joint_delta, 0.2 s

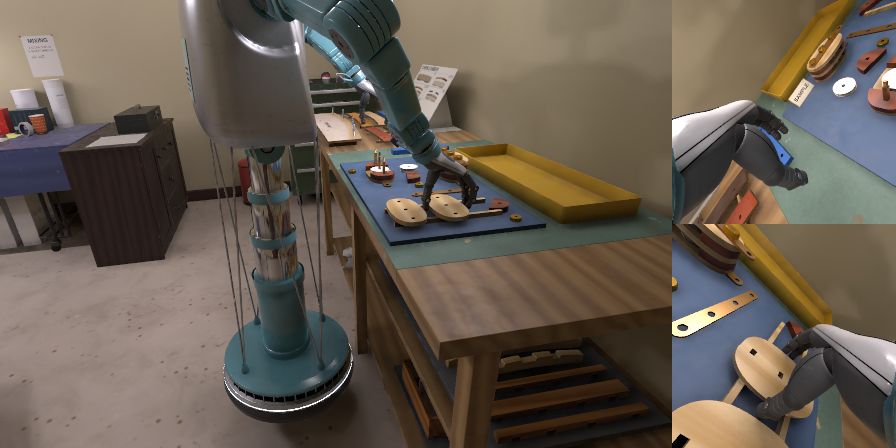R joints 26 77 -75 109 2 -39 94, 343 -414 896, 0 0 -100, 98 -21 0, 86, tips 15 -4 124, 21 97 125, 4 97 125. L joints 84 45 -116 115 32 -42 68, 428 134 1000, 0 -1 -100, -85 53 0, 64, tips 15 -7 125, 21 -86 126, 4 -86 125. Torso joints 468. Base. Camera -218 -1164 1266, 32 85 -41, 93 -37 -5

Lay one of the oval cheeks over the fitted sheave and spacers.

R500500500500501500500484t500508500i500493500m500494500 L500500500500500500500501t500500500i500500500m500500500 B500500500
